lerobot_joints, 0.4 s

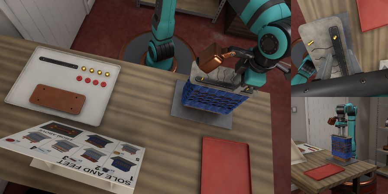R joints -26 -10 100 0 89 126, 503 218 268, 0 0 -100, 99 -17 0, 34. Base. Camera 823 -96 826, -41 2 -91, -6 100 5
{"j1.pos": -26.2, "j2.pos": -9.9, "j3.pos": 100.4, "j4.pos": 0.0, "j5.pos": 89.4, "j6.pos": 126.0, "grip.pos": 31, "forward.pos": 0.0, "left.pos": 0.0, "turn_left.pos": 0.0}

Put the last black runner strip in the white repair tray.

{"j1.pos": -26.3, "j2.pos": -9.9, "j3.pos": 101.5, "j4.pos": -0.1, "j5.pos": 88.3, "j6.pos": 126.0, "grip.pos": 31, "forward.pos": 0.0, "left.pos": 0.0, "turn_left.pos": 0.0}
